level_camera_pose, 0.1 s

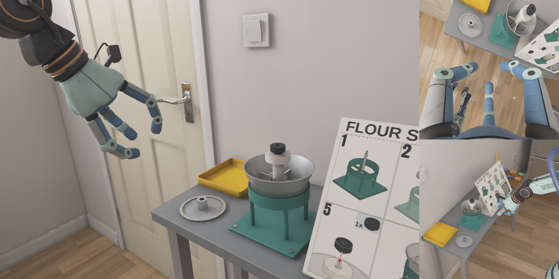R -137 171 518, 42 85 32, 63 -2 -77, 45, tips 0 -31 147, 27 15 147, -26 15 147. Base. Camera 457, -3 34 94, 100 9 0
R466543379542585532563498423045t500500500i500500500m500500500 B500500500

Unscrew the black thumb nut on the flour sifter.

R471535378551577538541517410045m500501500
